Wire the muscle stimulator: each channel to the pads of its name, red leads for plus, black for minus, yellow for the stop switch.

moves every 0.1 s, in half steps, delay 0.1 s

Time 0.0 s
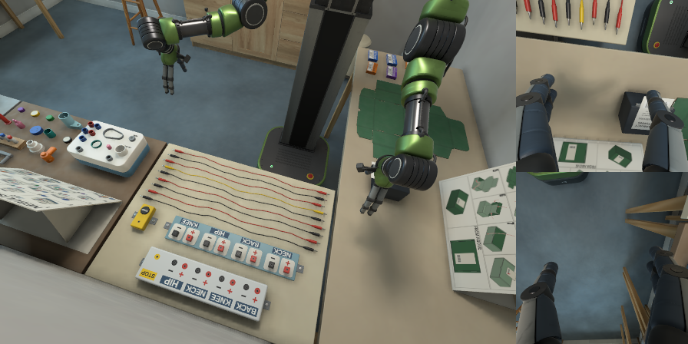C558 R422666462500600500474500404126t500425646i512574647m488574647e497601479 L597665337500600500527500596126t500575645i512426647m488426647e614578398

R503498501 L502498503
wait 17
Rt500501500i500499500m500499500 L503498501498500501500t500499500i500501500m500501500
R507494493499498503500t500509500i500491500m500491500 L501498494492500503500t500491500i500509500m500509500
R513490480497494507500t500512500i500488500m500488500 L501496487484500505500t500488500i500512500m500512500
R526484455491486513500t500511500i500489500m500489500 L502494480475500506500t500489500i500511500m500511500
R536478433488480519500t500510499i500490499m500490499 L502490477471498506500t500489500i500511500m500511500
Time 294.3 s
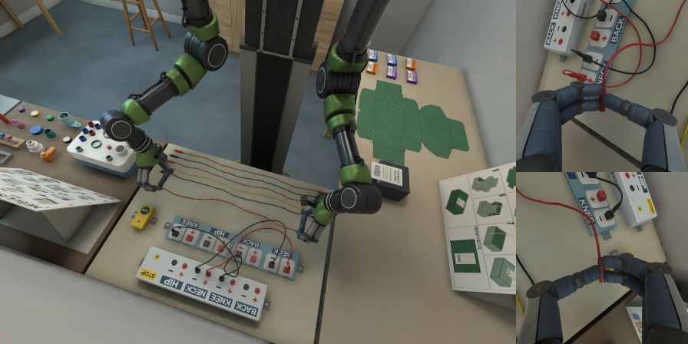C558 R427679339516574435445452432000t500491626i512507630m488508631e465606423 L539678304449576460500546589000t500509626i512492630m488492630e561606394

R528482478464516480500 L452478495486490537500
R529480475464516480500 L452478495487490539500
R529480475466516479500 L450478496487490539500
R531480474466516479500 L449478494487490539500
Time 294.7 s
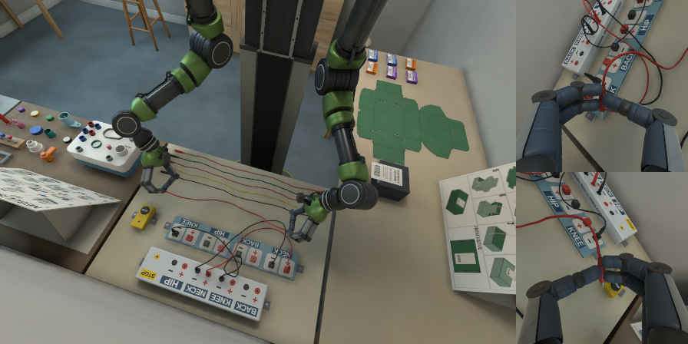C558 R431676335517559421434447446000t500491626i512507630m488508630e468605425 L532674303438562452485551585000t500509626i512492630m488492630e560606397

R531480474466514479500 L446478493488490538500
R532480473466514479500 L445478492489490540500
R535478469466516476500 L445478487491490539500
R536476468466516476500 L446478482492488540500
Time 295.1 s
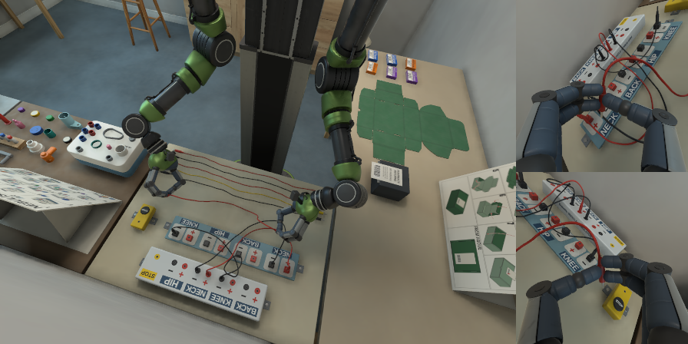C558 R437672329516537408423447466000t500491626i512507630m488508630e470605427 L521670301428541443466551579000t500509626i512492630m488492630e560605399

R538478467465516475500 L447482472494488539500
R538480467467516474500 L446484463494486539500
R535484466469518472500 L446488451496486538500
R531490466473520472500 L446490444500484538500
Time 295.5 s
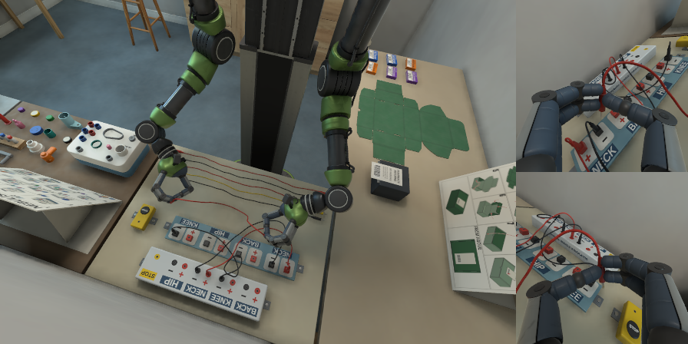C558 R443667322510516402412455484000t500491626i512507630m488508630e470604429 L511666296426521436449544574000t500509626i512492630m488492630e561606395

R531494466478522472500 L446490440502482537500
R531498466479524471500 L445490438503482536500
R533498463484524470500 L444490436505480535500
R532500461486526471500 L442490435507478533500
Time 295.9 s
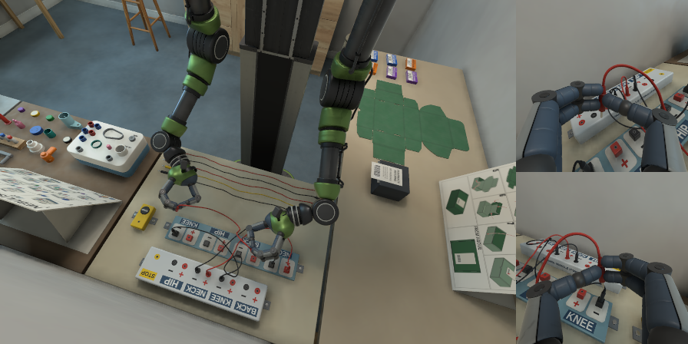C558 R448666316498501400405469502000t500491626i512507630m488508630e466605430 L501664285430506429433530568000t500509626i512492630m488492630e562607385

R529500456491528470500 L446492437509476530500
R523504455495528473500m500483488 L451498441511476526500
R513512457500528474500 L462508451514478522500
R503520460505524478500 L472516463515480517500
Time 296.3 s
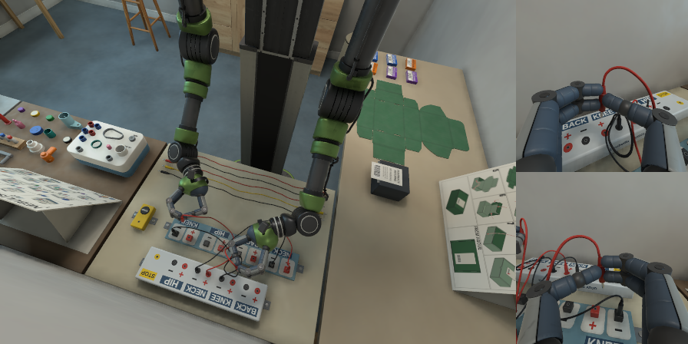C558 R452666308481497402403486519000t500491626i512507630m488508630e459606428 L492663274440499420421513559000t500509626i512492630m488492630e559606373

R497526473508518486500 L483522477514486510500
R497524483507510493500 L491520489509490504500
L498514497506496501500
R499506498502502499500
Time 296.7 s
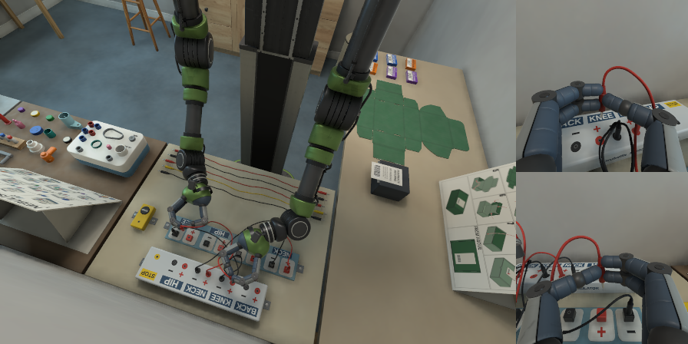C558 R452671303472503404404493528000t500491626i512507630m488508630e456606422 L489667269447501415416504553000t500509626i512492630m488492630e556605366

L501500502502500499500
hold
R501498502
hold
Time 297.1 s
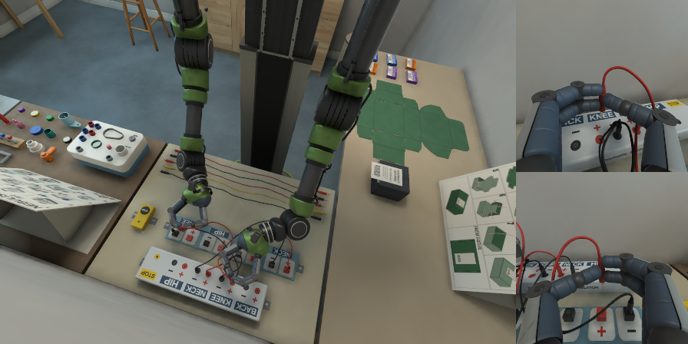C558 R452672303471504404404493529000t500491626i512507630m488508630e456606421 L489667269447503415415504553000t500509626i512492630m488492630e555605365

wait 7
R501500502 L501500502
R501512502e500512500 L501510502e498512497
R501530502e499530498 L501528502e498530497
R501548502e500546496 L501546502e499544494
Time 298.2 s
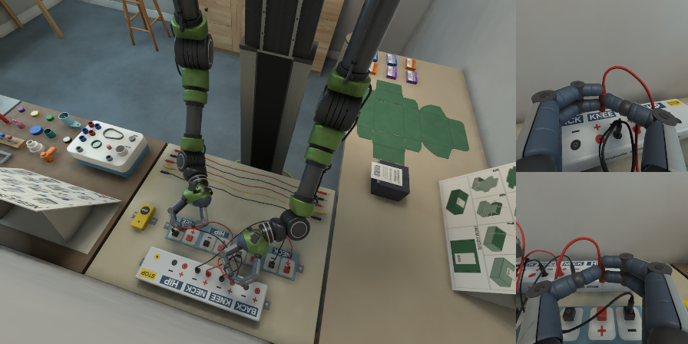C558 R452673303471504404404493529000t500491626i512507630m488508630e456607421 L489668269447503415415504553000t500509626i512492630m488492630e555605365

R501556502e500552496 L500556500e496550490
R501552502e501552497 L500554500e499552494
R499542503e501550506 L498542501e501552506
L499524503e503534508
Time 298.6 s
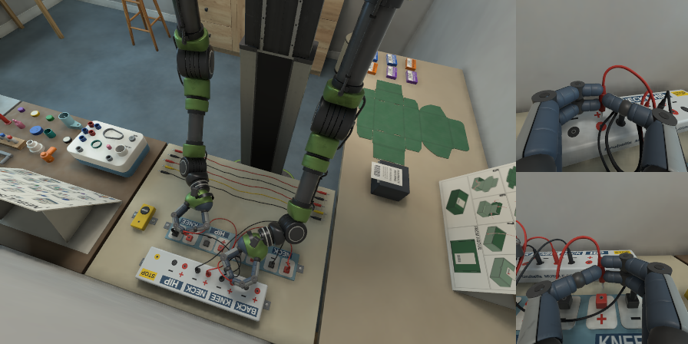C558 R452682303471504404404493529000t500491626i512507630m488508630e456615421 L489678269447503415415504553000t500509626i512492630m488492630e555613364

R499510503
hold
hold
hold
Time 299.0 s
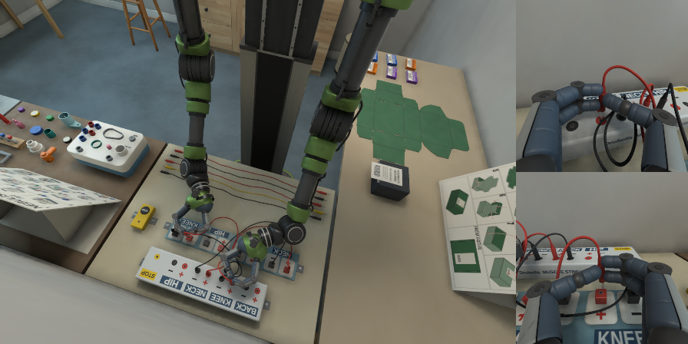C558 R452684303471504404404493529000t500491626i512507630m488508630e456619422 L489680269447503415415504553000t500509626i512492630m488492630e555618365

hold
hold
hold
hold
hold
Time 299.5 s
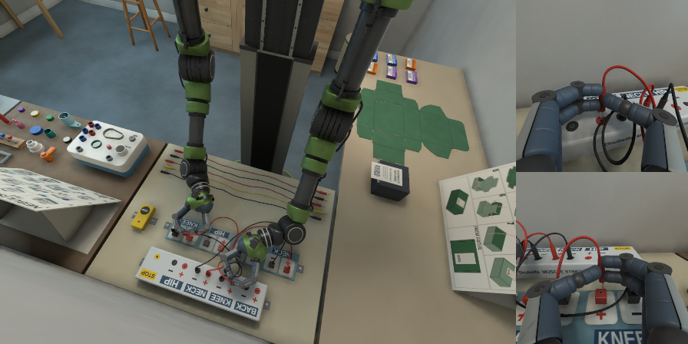C558 R452684303471504404404493529000t500491626i512507630m488508630e456619422 L489680269447503415415504553000t500509626i512492630m488492630e555617365

hold
hold
hold
hold
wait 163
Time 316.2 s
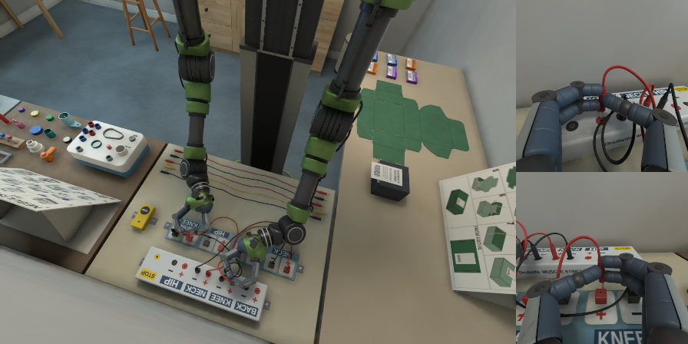C558 R452684303471504404404493529000t500491626i512507630m488508630e456619422 L489680269447503415415504553000t500509626i512492630m488492630e555617365

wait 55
L501498502
Re501508506 Le503510508
hold
hold
hold
hold
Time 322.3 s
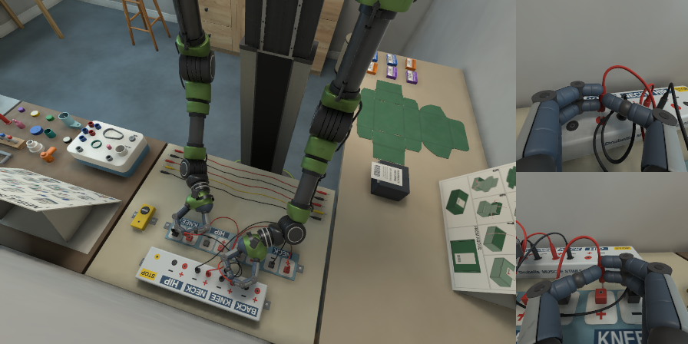C558 R452684303471504404404493529000t500491626i512507630m488508630e456620423 L489680269447503415415504553000t500509626i512492630m488492630e556619366

hold
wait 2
R504504507492500495500 L501502506493500504500
R505508511485500491500 L504506510488500507500
R503512508486500492500 L504510507488500507500e487496464
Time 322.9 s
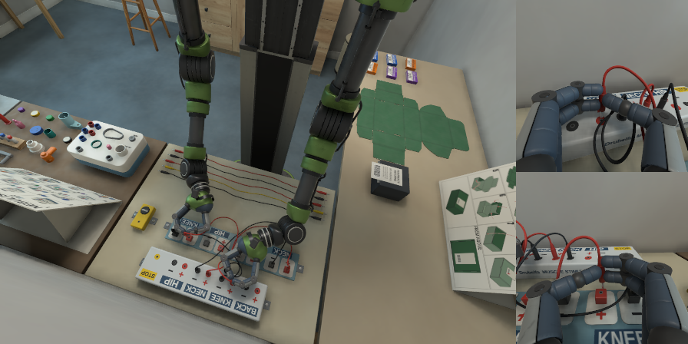C558 R452684303471504404404493529000t500491626i512507630m488508630e456620422 L489680269447503415415504553000t500509626i512492630m488492630e556619366

R500510500 L501510502
R499510494 L497510495
R499510494 L497508495
R500508496 L498508497
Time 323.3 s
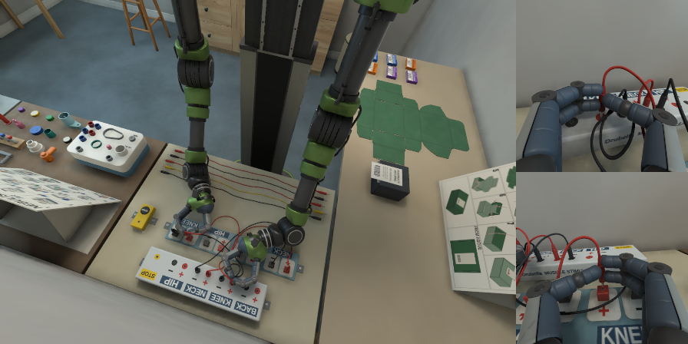C558 R452686304471498404404498529000t500491626i512507630m488508630e456621417 L490682270447496415415504553000t500509626i512492630m488492630e554618360

R500508500 L500508500
R501508502 L501508502
R499508503 L502510503
R499508503
